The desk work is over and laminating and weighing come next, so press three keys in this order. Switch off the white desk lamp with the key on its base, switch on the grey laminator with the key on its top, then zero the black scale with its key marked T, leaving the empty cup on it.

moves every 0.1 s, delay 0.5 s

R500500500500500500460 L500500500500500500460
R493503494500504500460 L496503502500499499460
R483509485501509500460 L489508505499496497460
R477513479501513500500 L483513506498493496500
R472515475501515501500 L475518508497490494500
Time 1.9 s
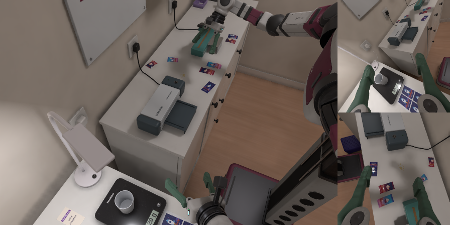C552 R539677484459584464437503578100e614643478 L512661316467546583594521525100e579604253

R469516474501516501460 L468524512496488492460
R479511483500511501460 L465526514496486492460
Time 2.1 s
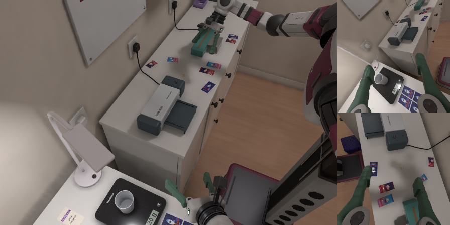C552 R538677483459584465438503579100e614643478 L512662316468546583594521525100e579604253

R493503495500504501460 L466526514496485492460
R501500500500500500460 L467525514496486493460
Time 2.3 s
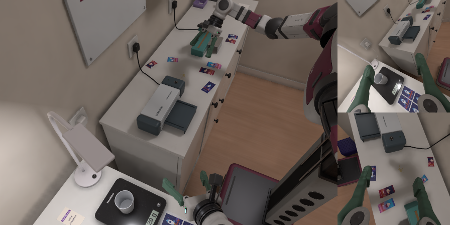C552 R533680478455584470447502585096e611647474 L508665318464548580593519530093e580617254

R502500501500500500460 L467524514497486493460
R501500501500500500460 L467525513497485493460
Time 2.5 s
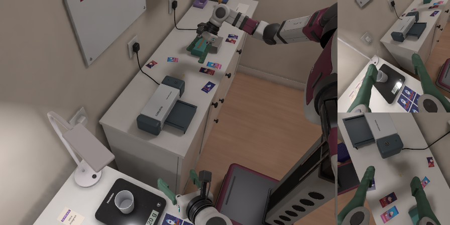C552 R526684472451584477458501591080e608651469 L501670321460552576591514538076e577629258

R500500500500499500460 L467525512497485494460
R499500500500499500465 L473520509498487496500
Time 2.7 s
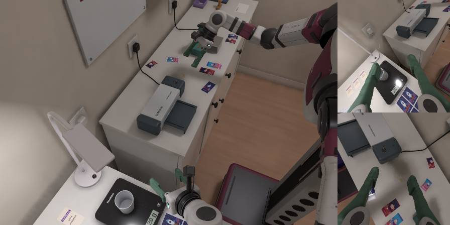C552 R523685470450584479462501592062e607652467 L493676324455556570587510548058e572637263

L482513506498491497500
L492507503
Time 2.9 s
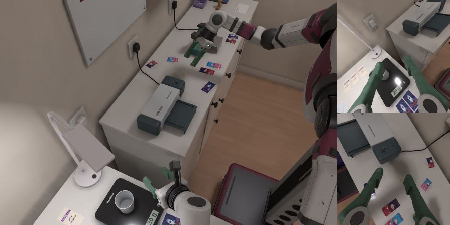C552 R524685471450584479462501592044e608652467 L485681328451559564582507557040e567644270

hold
L501499499500499500500
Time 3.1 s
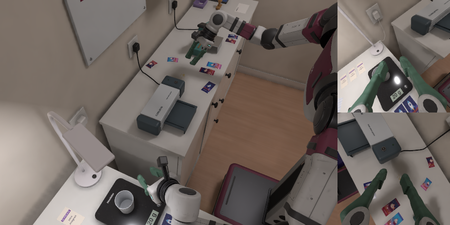C552 R524685471450584479462501592030e608652467 L480685330448562559577505564027e564647273

hold
hold
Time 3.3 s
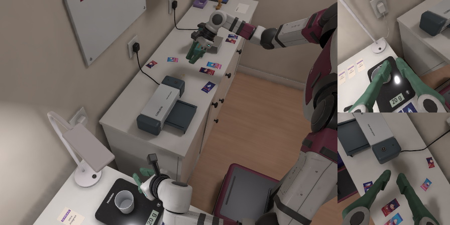C552 R524685471450584478461501592008e607652467 L473690332445565552570503571004e559651281

hold
hold
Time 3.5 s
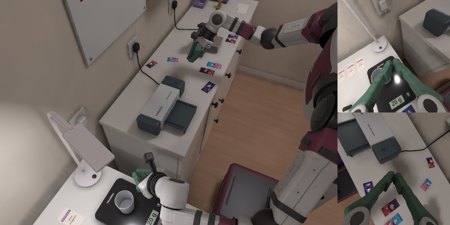C552 R524685471450584478461501592000e607652467 L473691333444565552570503571000e558652282

hold
R501499500e500503501 L500500499e499502498
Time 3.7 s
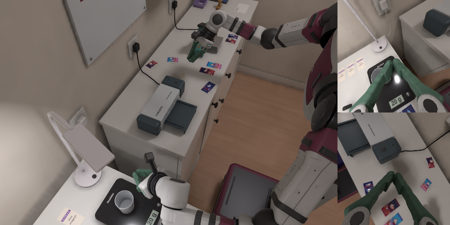C552 R524685471450584478461501592000e607652467 L473690332444565551569503572000e558652282

Re500505502 Le498503497
Re499506502 L500499500e498503496
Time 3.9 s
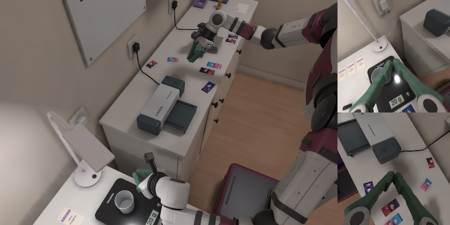C552 R524685471450584478461501592000e607652467 L473691332444565551569503572000e558651281

Re499506503 Le498504496
Re499507503 Le498504495
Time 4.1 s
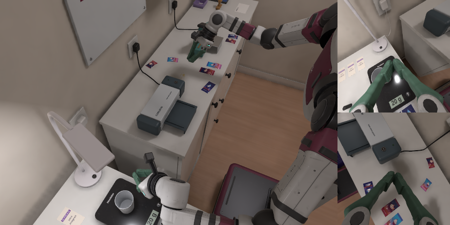C552 R524685471450584478461501592000e607652467 L473691332444565551569503572000e558651281

R500499500e498507503 Le497505495
Re498508504 Le497505495
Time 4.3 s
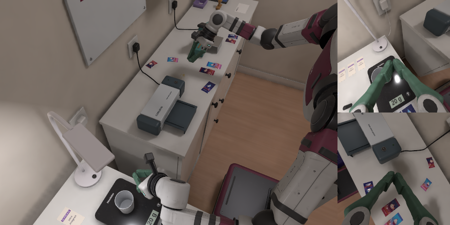C552 R524685471450584478461501592000e607653468 L473691332444565551569503572000e558652281

Re498509504 Le497506494
Re497510505 Le496506494
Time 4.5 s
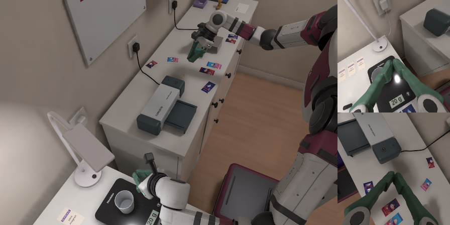C552 R524685471450584478461501592000e607654468 L473690332444565551569503572000e558653280

Re497510505 L500499500e496506494
Re497510505 Le496506494
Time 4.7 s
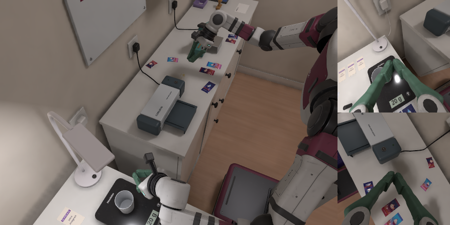C552 R524684471450584478461501592000e607656469 L473691332444565551569503572000e557654279

Re496510505 Le495506494
Re496511505 Le495506494
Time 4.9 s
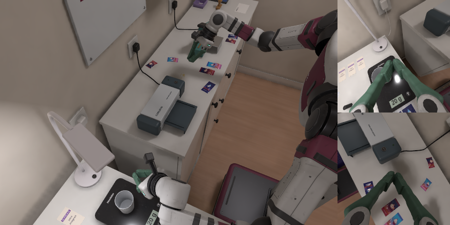C552 R524684471450584478461501592000e606658470 L473691332444565551569503572000e557655277

Re496510505 Le495506494
Re496510505 Le495506495
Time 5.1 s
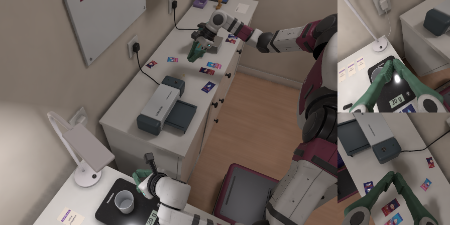C552 R524684471450584478461501592000e606660471 L473690332444565551569503572000e556657276

Re495510505 Le495506495
Re495510505 L500499500e495506495
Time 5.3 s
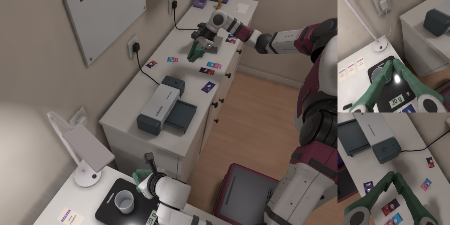C552 R524684471450584478461501592000e605661472 L473690332444565551569503572000e555658275

Re495509505 Le495506495
Re495509505 Le495506496
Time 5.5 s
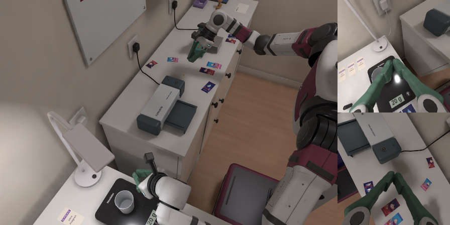C552 R524684471450584478461501592000e604665473 L473690332444565551569503572000e554660273

Re495509504 Le496506496
Re495508504 Le496506497
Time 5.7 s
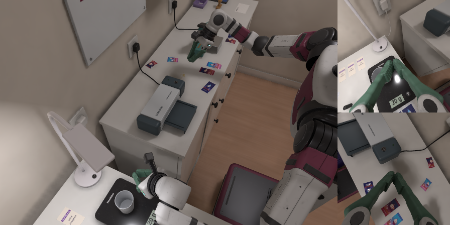C552 R524684471450584478461501592000e604666474 L473690332444565551569503572000e553660272

Re495508504 Le496506497
Re495508504 Le496506497
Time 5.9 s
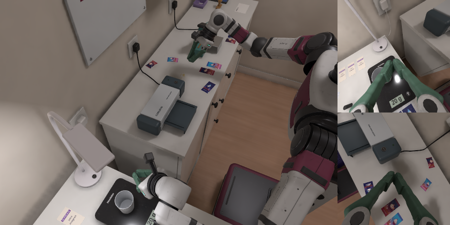C552 R524684471450584478461501592000e602668475 L473690332444565551569503572000e552662271

Re494508503 Le496506498
Re494508503 Le496507498
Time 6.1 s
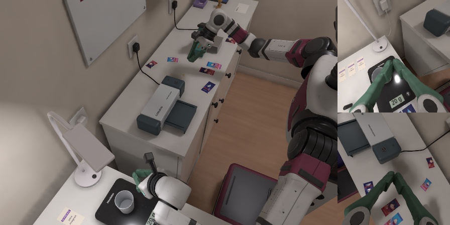C552 R524684471450584478461501592000e601671476 L473690332444565551569503572000e551664270

Re494508503 Le497507499
Re494507502 Le497508499
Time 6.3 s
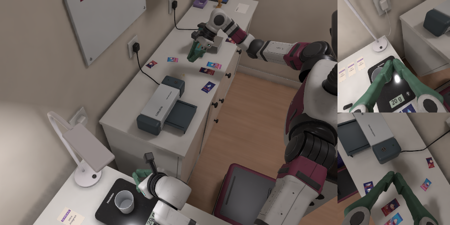C552 R524684471450584478461501592000e600672477 L473690332444565551569503572000e551664269

Re494507502 Le497508500
Re495507502 Le497508500
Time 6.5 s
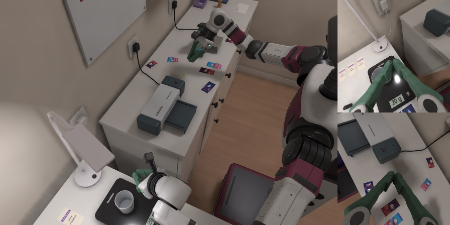C552 R524684471450584478461501592000e599674478 L473690332444565551569503572000e550665269

Re496506501 Le497508500
Re496505501 L500501500e498507501
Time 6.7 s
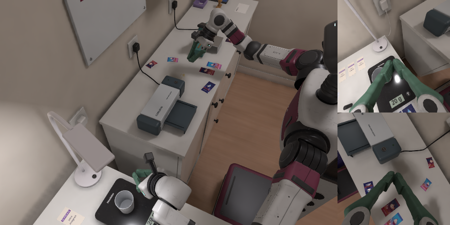C552 R524684471450584478461501592000e597676478 L473690332444565551569503572000e549667268

R500501500e497504500 Le498507501
Re498504500 Le498506501
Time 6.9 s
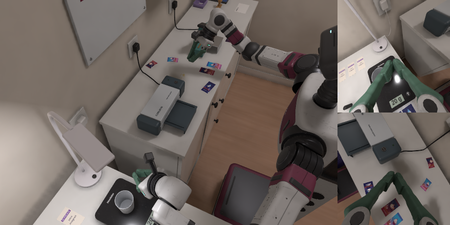C552 R524684471450584478461501592000e596677479 L473690332444565551569503572000e548668268

Re498503500 Le498505501
Re498503500 Le498505501
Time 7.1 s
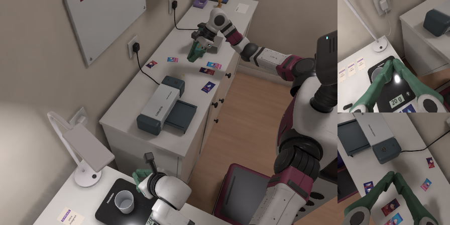C552 R524684471450584478461501592000e595679479 L473690332444565551569503572000e548670268

hold
Re499502500 Le499504501
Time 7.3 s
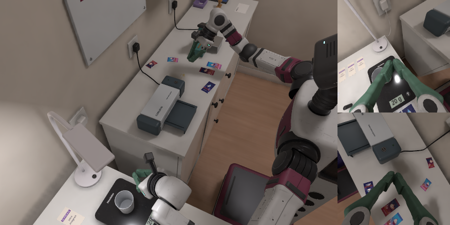C552 R524684471450584478461501592000e594680479 L473690332444565551569503572000e547672268

hold
hold
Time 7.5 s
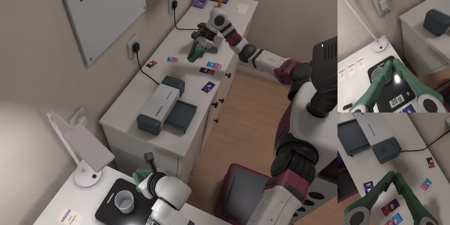C552 R524685471450584478461501592000e593681479 L473690332444565551569503572000e547673268

hold
L500501500
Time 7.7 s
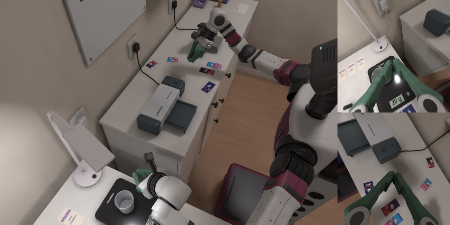C552 R524685471450584478461501592000e592681479 L473690332444565551569503572000e546674268

hold
hold
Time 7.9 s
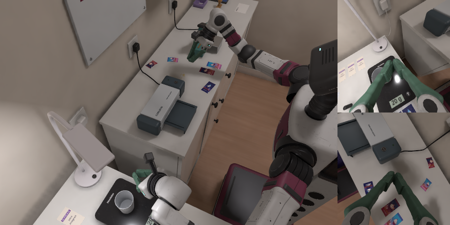C552 R524685471450584478461501592000e592682479 L473690332444565551569503572000e546675268

hold
L489503504499496499500
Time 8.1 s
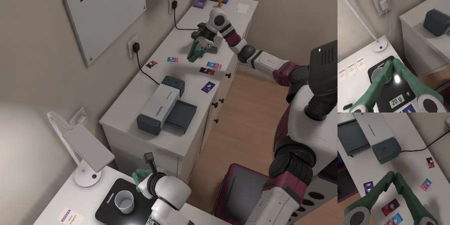C552 R524685471450584478461501592000e592682479 L473690332444565551569503572000e546675268

L476507509499491498500
L467513514499487497500
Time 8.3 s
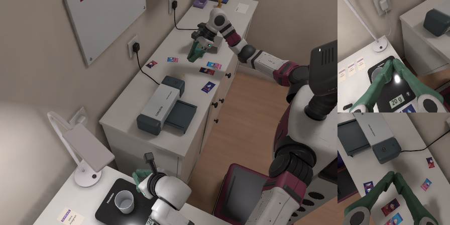C552 R524685471450584478461501592000e592682479 L473690332444565551569503572000e546675268

R499501501 L464519516499485496500
L464522517499484496500
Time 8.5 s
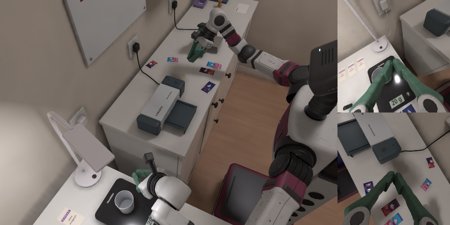C552 R524685471450584478461501592000e592682479 L473691332444565551569503572000e546675268

L465524516499483497500
L467525514499483498500
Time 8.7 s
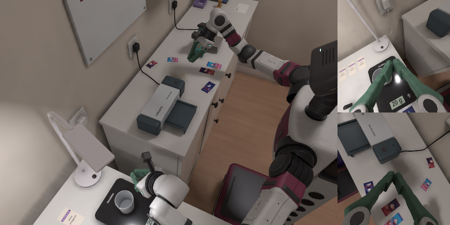C552 R524684471450584478461501592000e592682479 L468692334442566547565502576000e541681274

L468528513499483499500
L469530512499483499500
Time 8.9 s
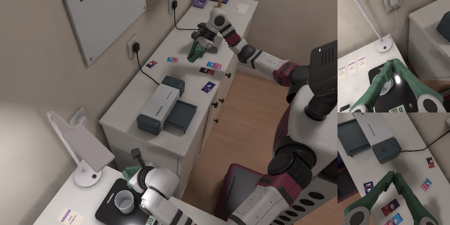C552 R524685471450584479461501592000e592682479 L459696338439569540556501583000e534687283

L471531511499484500500
L478526508500487501500
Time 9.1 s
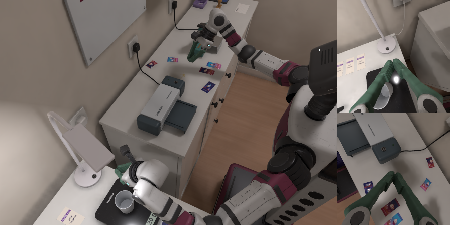C552 R524685471450584479461501592000e592682479 L452701341437571532545500589000e529691293

L486518504500491501500
L493509501
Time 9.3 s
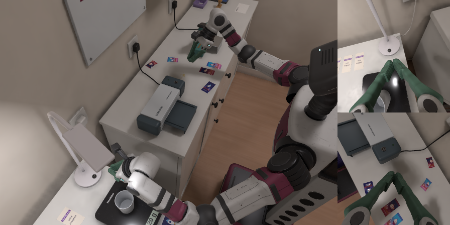C552 R524685471450584479461501592000e592682479 L444707344435572524534500594000e526694302

hold
L500500499500499500500
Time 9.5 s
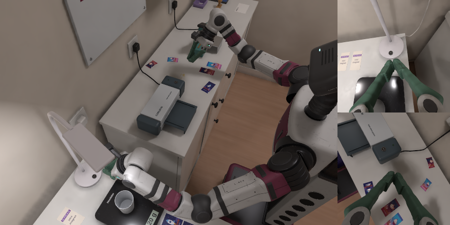C552 R524685471450584479461501592000e592682479 L438714347433573515522500597000e523695310

hold
hold
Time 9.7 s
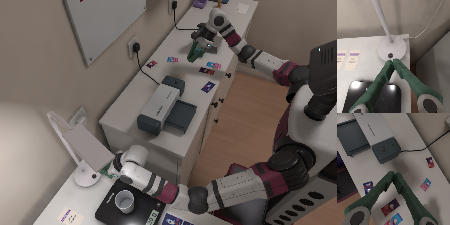C552 R524685471450584478461501592000e592682479 L435718348432572512517500599000e523695313

L489502498
L477505497
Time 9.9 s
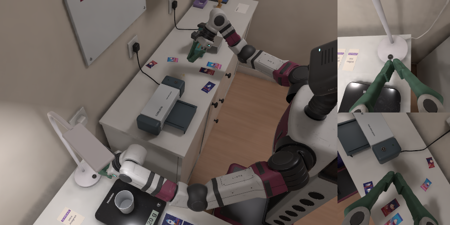C552 R524685471450584478461501592000e592682479 L434719348431572510515500599000e523696315

L475509498
L480514498
